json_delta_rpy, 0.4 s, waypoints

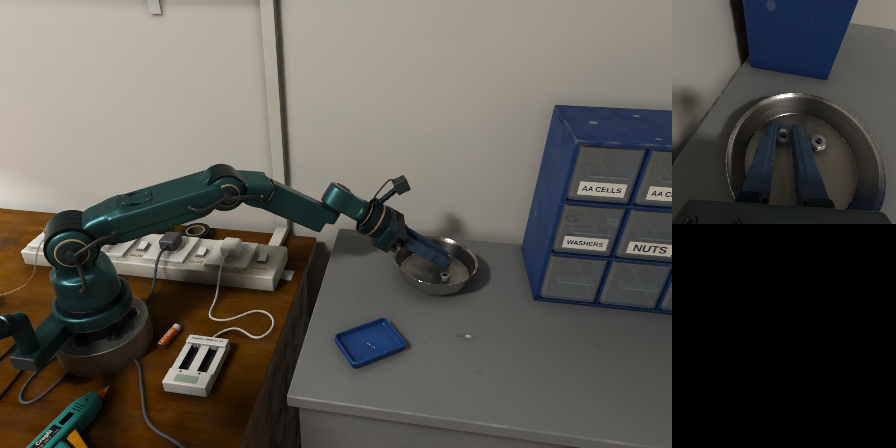R 546 252 29, 84 11 -53, 13 -99 0, 17. Camera 481 -533 579, -15 84 -53, 99 17 0

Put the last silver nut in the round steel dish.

{"arm": {"position": {"x": -0.9, "y": -0.3, "z": 11.0}, "grip": 0.40}}
